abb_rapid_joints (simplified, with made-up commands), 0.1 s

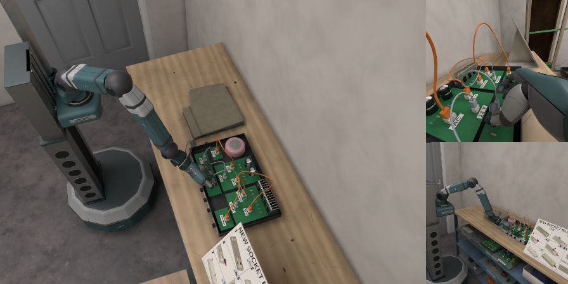R joints 49 59 95 -35 59, 545 -504 52, 74 -8 -66, -4 -100 7, 17, tips 17 24 108, 17 70 109, 7 43 74. Torso joints 649. Base. Camera 324 -1172 1410, 17 53 -83, 95 -31 0
MoveAbsJ [49.1,59.1,95.5,-35.4,58.6], v10, fine, tool0;
g_MoveTo 17.3;
Set_thumb [17.2,24.0,107.6];
Set_index [17.2,69.6,108.6];
Set_middle [6.6,43.2,73.8];
Set_torso [649.4];
Set_base [0.0,0.0,0.0];

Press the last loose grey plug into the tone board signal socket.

MoveAbsJ [50.3,56.3,99.5,-36.7,58.5], v200, fine, tool0;
g_MoveTo 52.1;
Set_thumb [15.2,-1.0,124.6];
Set_index [15.2,104.6,124.6];
Set_middle [6.6,43.5,73.4];
